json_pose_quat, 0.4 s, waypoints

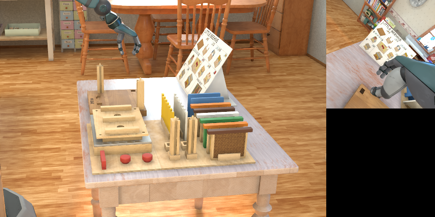R -63 -738 208, 0 0 -100, -19 -98 0, 37, tips 15 21 125, 24 73 125, 6 73 125. Base. Camera -2137 -20 804, 85 -37 -37, -39 -92 2
{"arm": {"position": [-0.063, -0.738, 0.208], "rotation": [0.001, -0.995, 0.096, -0.001], "gripper": 0.037, "thumb": [0.015, 0.021, 0.125], "index": [0.024, 0.073, 0.125], "middle": [0.006, 0.073, 0.125]}, "base": [0.000, 0.000, 0.000]}

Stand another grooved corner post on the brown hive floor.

{"arm": {"position": [-0.064, -0.738, 0.208], "rotation": [0.001, -0.995, 0.096, -0.003]}, "base": [-0.052, 0.000, -0.002]}
